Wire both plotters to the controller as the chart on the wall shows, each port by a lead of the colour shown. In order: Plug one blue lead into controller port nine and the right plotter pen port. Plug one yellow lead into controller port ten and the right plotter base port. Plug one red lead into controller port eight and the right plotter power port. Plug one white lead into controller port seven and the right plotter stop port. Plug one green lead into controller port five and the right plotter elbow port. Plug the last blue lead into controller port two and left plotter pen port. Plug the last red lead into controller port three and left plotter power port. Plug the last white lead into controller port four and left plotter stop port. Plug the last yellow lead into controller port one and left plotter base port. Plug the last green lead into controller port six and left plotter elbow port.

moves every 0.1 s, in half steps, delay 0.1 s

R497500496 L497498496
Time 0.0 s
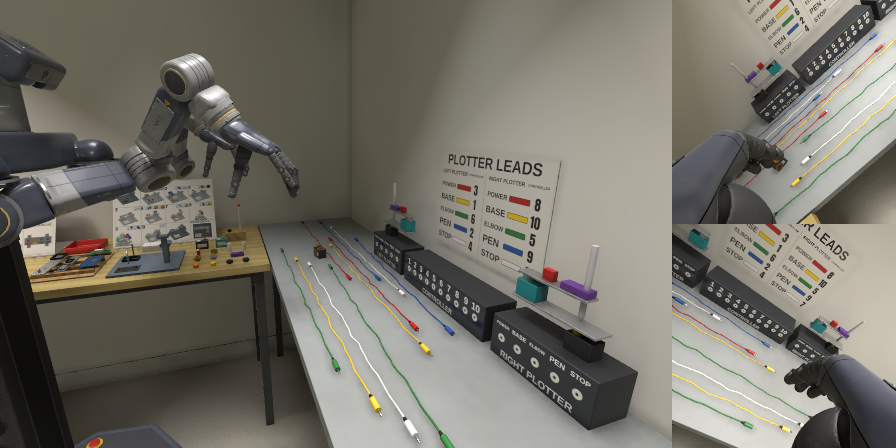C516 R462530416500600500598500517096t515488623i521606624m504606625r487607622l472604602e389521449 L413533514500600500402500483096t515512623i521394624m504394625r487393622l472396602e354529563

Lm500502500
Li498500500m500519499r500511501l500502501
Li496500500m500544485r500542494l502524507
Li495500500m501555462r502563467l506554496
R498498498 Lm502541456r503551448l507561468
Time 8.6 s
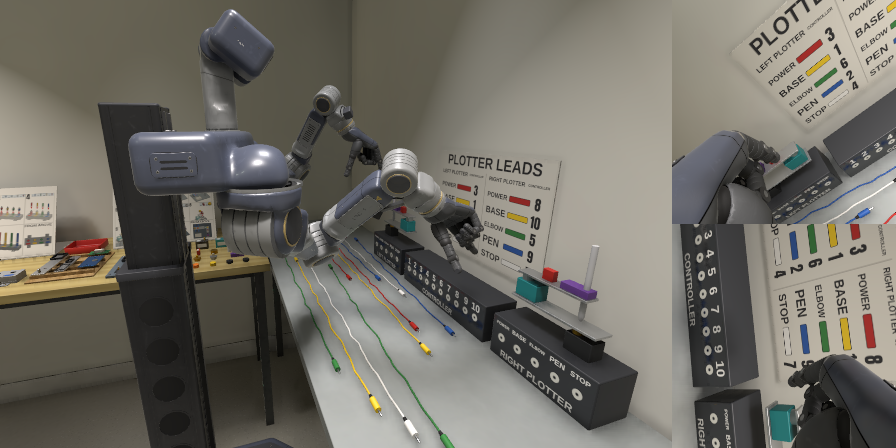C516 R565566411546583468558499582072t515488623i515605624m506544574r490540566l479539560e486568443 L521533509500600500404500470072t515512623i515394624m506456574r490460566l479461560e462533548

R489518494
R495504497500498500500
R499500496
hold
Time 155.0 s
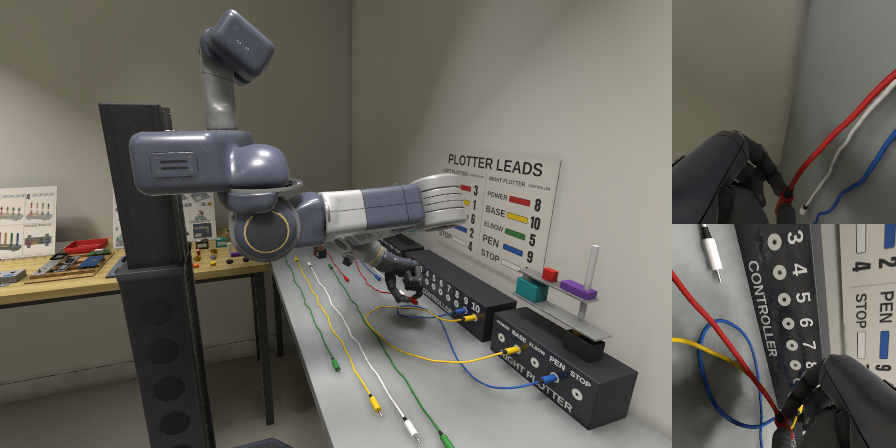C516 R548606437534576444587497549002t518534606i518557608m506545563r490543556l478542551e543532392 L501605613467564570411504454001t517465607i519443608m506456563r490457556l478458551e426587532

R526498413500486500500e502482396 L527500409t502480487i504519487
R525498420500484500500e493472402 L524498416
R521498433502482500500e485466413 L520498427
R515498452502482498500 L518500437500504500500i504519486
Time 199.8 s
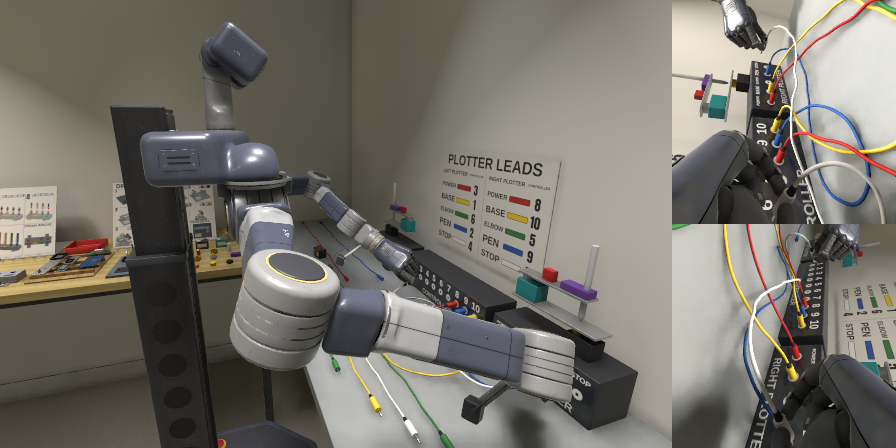C516 R583606368562576519481491598002t518534607i518557608m507546562r490544555l478543550e486543324 L552605462563577512464515592002t518465607i519443608m507454563r490456556l477458551e480550552

R524512487500482502500 L541520451494518503500
R532518488500492502500 L543522469496508501500
R531518490 L535522483
R524516495 L525518491t502481487i504517488
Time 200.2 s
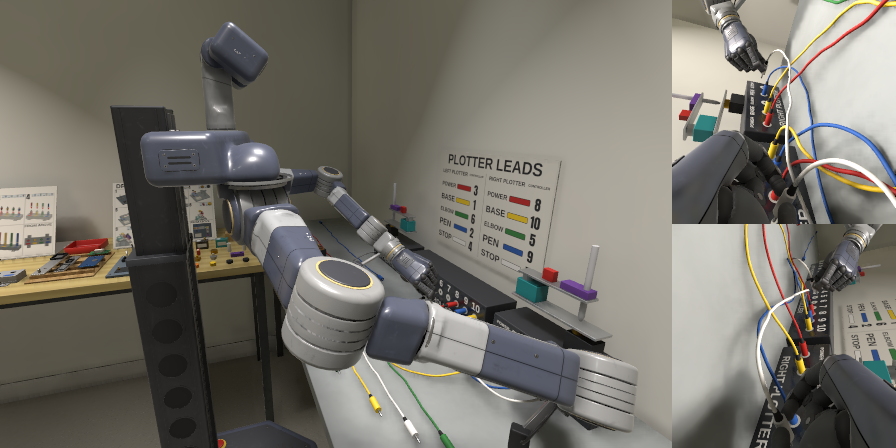C516 R589610365558577527469490595002t518534607i518557608m507546562r490544555l478543550e497547329 L562609451561579502474518595002t518465607i519443608m507454563r490456556l477458551e491545542

R512508498 L512510498t501483489i503515490r500500499
Lt501488492i502511493m500500499l501500499
Lt501490494i502509495
hold
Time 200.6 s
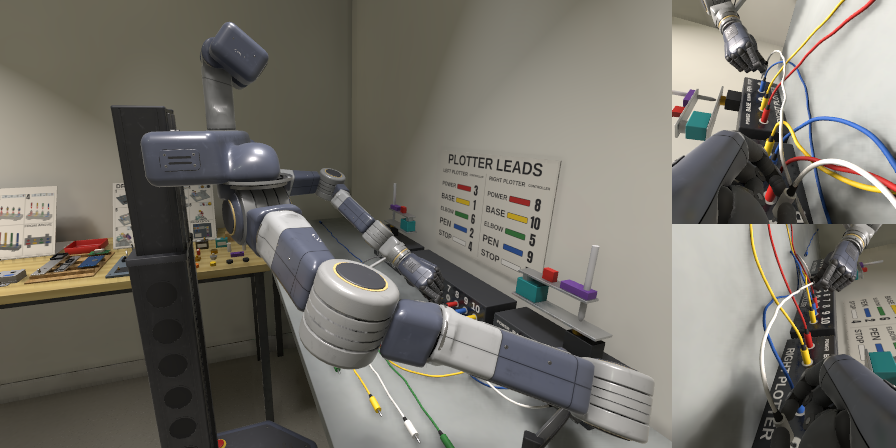C516 R592611365558577527469490595002t518534607i518557608m507546562r490544555l478543550e501549332 L565611451561579502474518595002t518465607i518443608m507454562r490457555l478458551e493546539

L498498500
hold
R497498505t500511494m500499501r500499501l501499501 L498500502
L497500505
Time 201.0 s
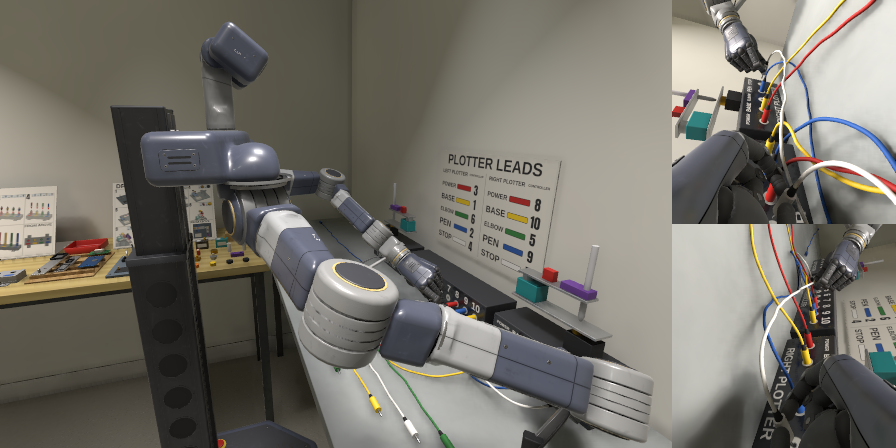C516 R592611365558577526470491595002t519534607i518557608m507546562r490544555l478543550e501548332 L565611450561579502474518595002t518465606i519443608m507454562r490457555l478458550e493546539

R496496503 L497500505
hold
hold
hold
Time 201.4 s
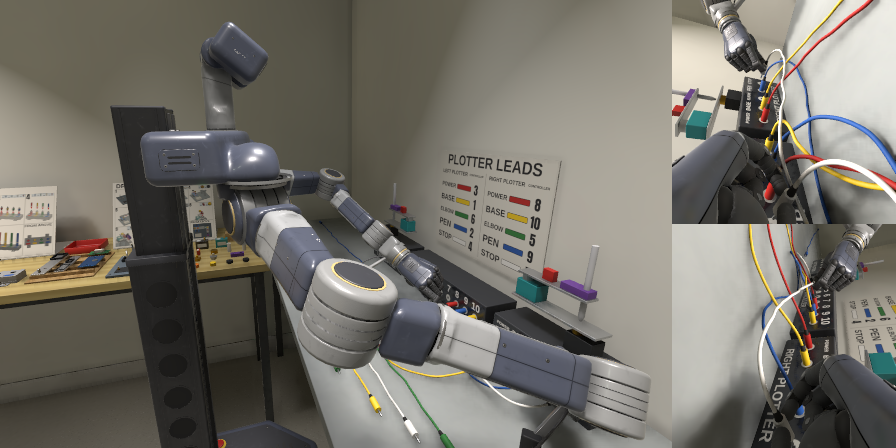C516 R591611365558577526470491595001t518535607i518557608m507545563r490543556l478542551e501548331 L564612451562579502474518595002t518465606i519443608m507454562r490457555l478458550e492547539

hold
hold
hold
R501498504499496504500 L500500502499502506500
R505498505496492511500 L505498503496504513500
